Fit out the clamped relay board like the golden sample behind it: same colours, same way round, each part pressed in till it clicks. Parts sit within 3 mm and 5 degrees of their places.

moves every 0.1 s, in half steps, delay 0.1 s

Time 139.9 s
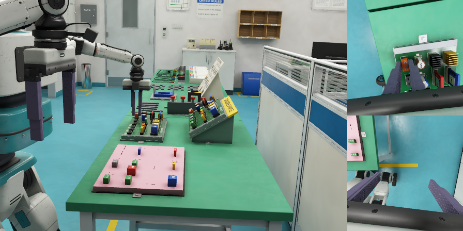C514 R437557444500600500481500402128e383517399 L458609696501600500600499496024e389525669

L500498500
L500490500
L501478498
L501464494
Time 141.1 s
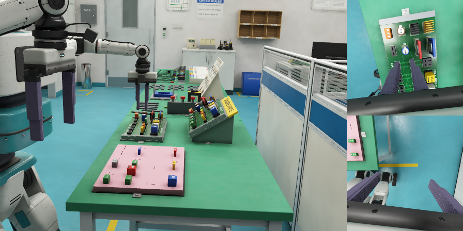C514 R437557444500600500481500402128e383517399 L468597668500600501600500496025e395525669

L545500383
L544500382
L544500382
L545500383
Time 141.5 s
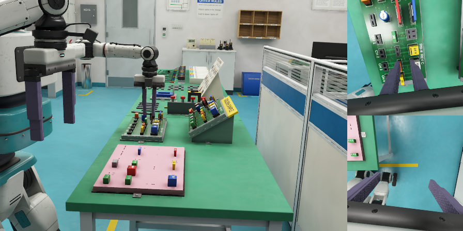C514 R437557444500600500481500402128e383517399 L478597642500600501600500496025e409531666

L545500383e586526467
L544500382e586520460
L545500383
L543502384
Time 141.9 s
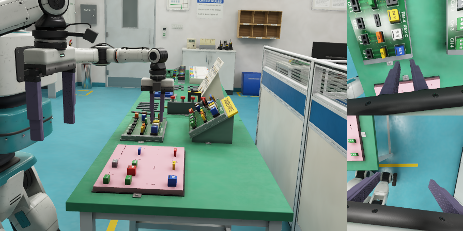C514 R437558444500600500481500402128e383517399 L488597617500600501600500496025e429537657

L544500382
L545500383
L544500385
L539504393
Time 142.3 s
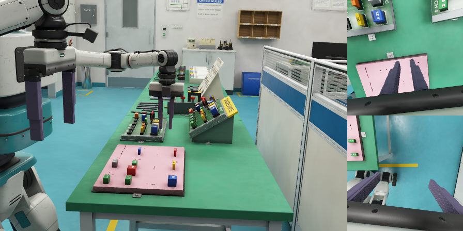C514 R437557444500600500481500402128e383517399 L497597591499600500600501496025e447540641

L535510405
L527520430e536502442
L517530455
L508532479
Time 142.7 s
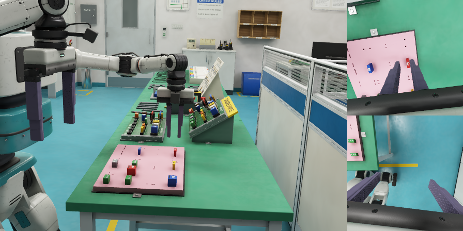C514 R437557444500600500481500402128e383517399 L504600573499600501600501496025e455542627

L504530493
L503520499
L500510500
hold
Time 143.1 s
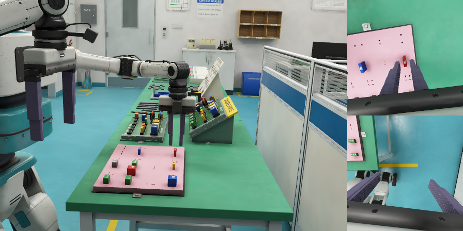C514 R437557444500600500481500402128e383517399 L505606571500600500600500496025e455544627

hold
hold
L500514500500500500493
L499528502
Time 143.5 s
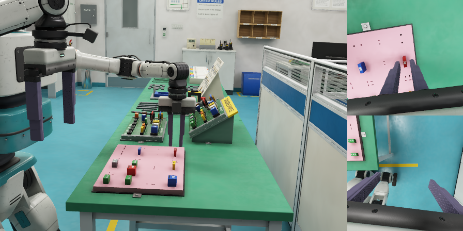C514 R437557444500600500481500402128e383517399 L505606571500600500600500496025e455544627

L499532502
L500526500
L500516500
L500506500
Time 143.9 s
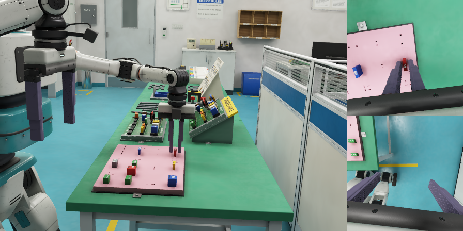C514 R437557444500600500481500402128e383517399 L505612571500600500600500496018e454546627

hold
L500500500500500500481
hold
hold
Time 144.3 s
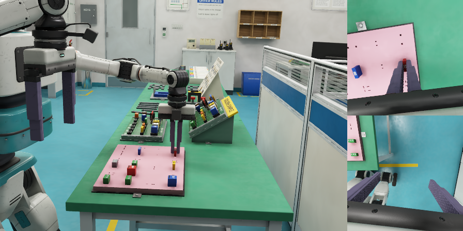C514 R437557444500600500481500402128e383517399 L505613571500600500600500496008e454547627

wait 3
L500488500
L500476500
L500458500
L498446503
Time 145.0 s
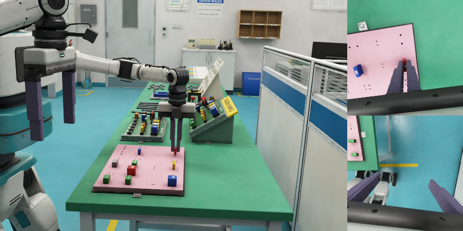C514 R437557444500600500481500402128e383517399 L505609571500600500600500496008e455545627

L493440517
L485444533
L474454561
L463468587
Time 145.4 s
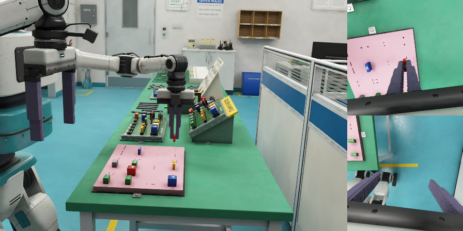C514 R437558444500600500481500402128e383517399 L503598575500600500600500496008e454541630

L454482605
L450494617e424482585
L449500619
L449500619
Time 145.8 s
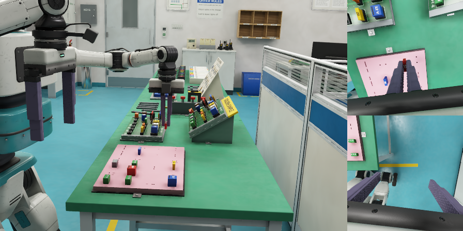C514 R437558444500600500481500402128e383517399 L493593600500600500600500496008e435537652

L448502620
L448500620
L451500620
L449500619
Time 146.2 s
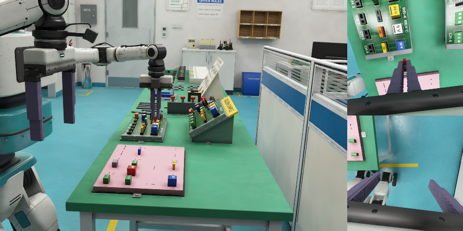C514 R437557444500600500481500402128e383517399 L481593626500600500600500496008e414532665

L451500620
L451500620
L449500619
L449502619
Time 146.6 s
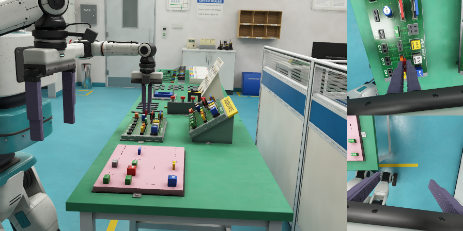C514 R437557444500600500481500402128e383517399 L472593649500600500600500496008e399528668

L451504615e441484502
L454508605e453492500
L465520584
L475530559
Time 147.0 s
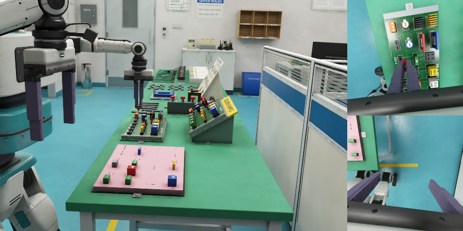C514 R437557444500600500481500402128e383517399 L460595676500600499600500496008e385523669

L487536534
L495534513
L499528502
L500520500
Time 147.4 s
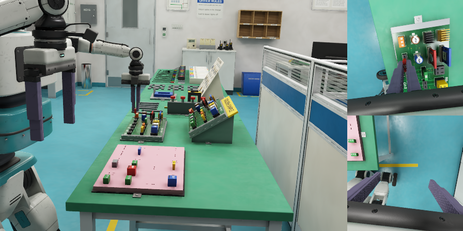C514 R437557444500600500481500402128e383517399 L457601682500600500600500496008e384523669

L500512500
L500506500
L501502498
hold
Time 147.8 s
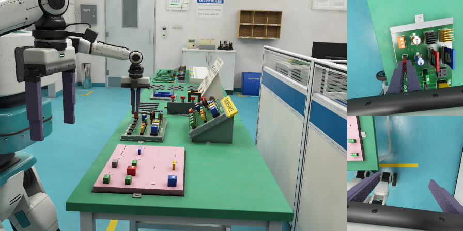C514 R437557444500600500481500402128e383517399 L457605682500600500600500496008e385523669

hold
hold
L500504500
L502506501
L502510501
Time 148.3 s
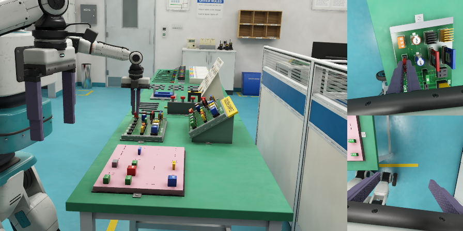C514 R437557444500600500481500402128e383517399 L458605682500600500600500496008e385523669

L500514500
L498522499
L500532500
L500540500
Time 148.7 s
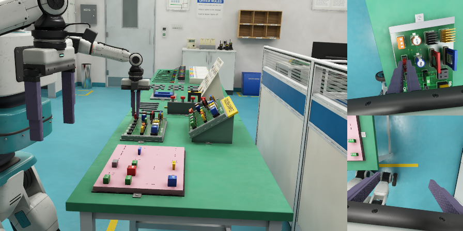C514 R437557444500600500481500402128e383517399 L458607682501600500600500496008e386523669

L500544500
L500544500499500502500
hold
hold
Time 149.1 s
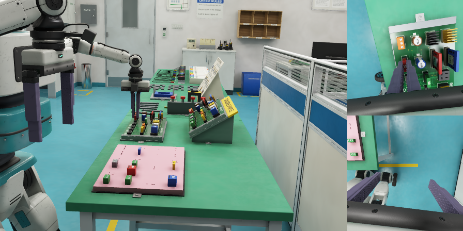C514 R437558443500600500481500402128e383517399 L458609682501600500600499496008e386523669

hold
L500518500
L500502500
L500498500
hold
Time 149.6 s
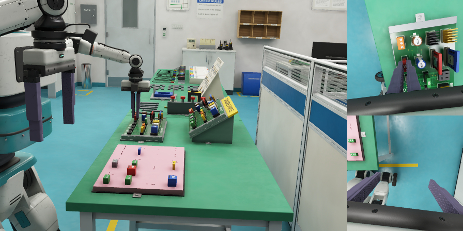C514 R437558444500600500481500402128e383517399 L458609682500600500600500496008e386523669

hold
hold
L500498500500500500510
L500498500500500500507
hold
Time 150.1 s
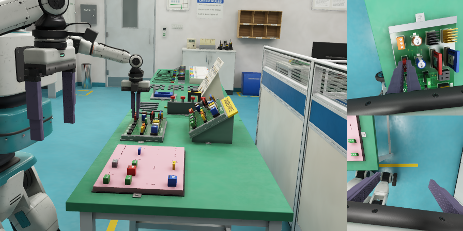C514 R437557444500600500481500402128e383517399 L458609682500600500600500496008e386523669

hold
L500498500
L500490500
L498478499
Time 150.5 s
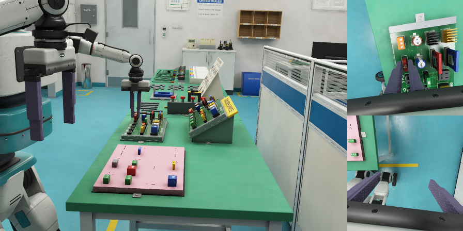C514 R437557444500600500481500402128e383517399 L458608682500600500600500496015e386523669

L500466493
L502458485
L504462461
L507470432500500500517e497508501
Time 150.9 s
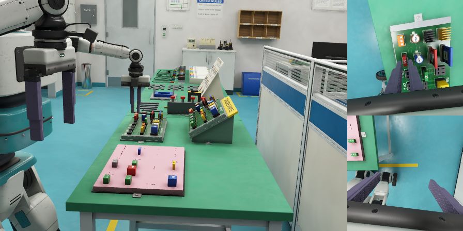C514 R437557444500600500481500402128e383517399 L458601680500600500600500496015e384523669

L508484403
L512496382
L511502370497500501500
L512502368
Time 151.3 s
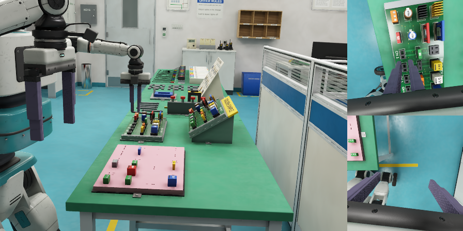C514 R437557444500600500481500402128e383517399 L460597661500600501600500496028e385524669

L513500366
L513500366
L512502365
L512502365
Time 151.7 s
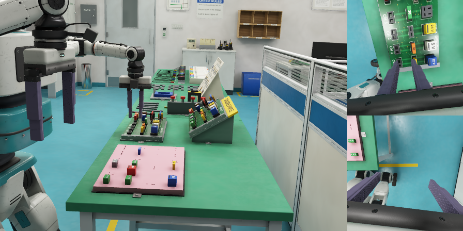C514 R437557444500600500481500402128e383517399 L463597628500600500600500496032e402528668

L513500366
L513500366
L513500366e614532444
L513500366e614528428
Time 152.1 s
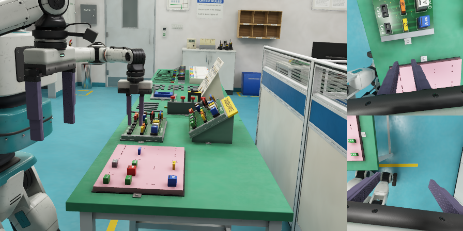C514 R437557444500600500481500402128e383517399 L465597599500600500600500496032e426537659

L513500366e612526412
L512500365e603522403
L512500365e593516392
L512500368
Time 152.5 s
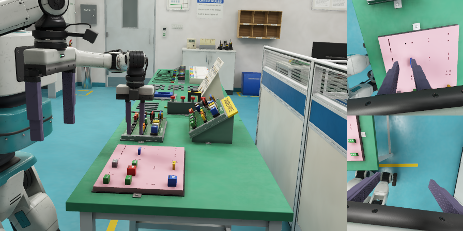C514 R437558444500600500481500402128e383517399 L468597574500600500600500496032e444541644

L512506377
L508512391
L507524421
L504534449
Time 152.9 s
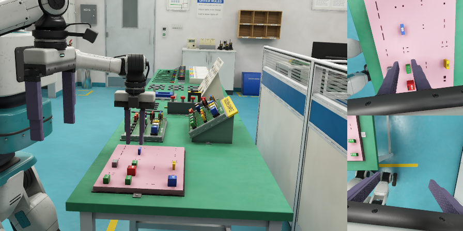C514 R437557444500600500481500402128e383517399 L470599545500600501600500496032e459544617

L504534474
L501528491
L500520500
L500510500
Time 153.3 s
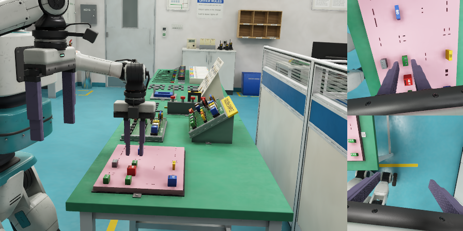C514 R437557444500600500481500402128e383517399 L471606540500600500600500496032e460547614

hold
hold
hold
L502514501500500500493
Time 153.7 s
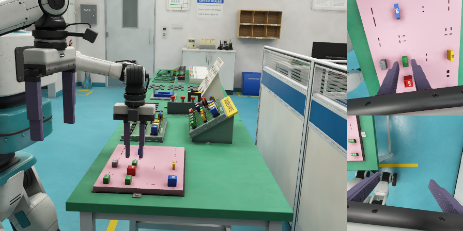C514 R437557444500600500481500402128e383517399 L471607540500600500600500496032e459548614

L502528501
L500532500
L498526499
L500516500
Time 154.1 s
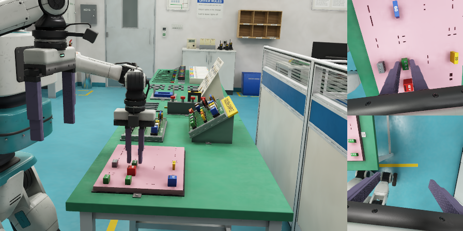C514 R437557444500600500481500402128e383517399 L471612540500600500600500496025e459550614

hold
hold
L500500500500500500475
hold
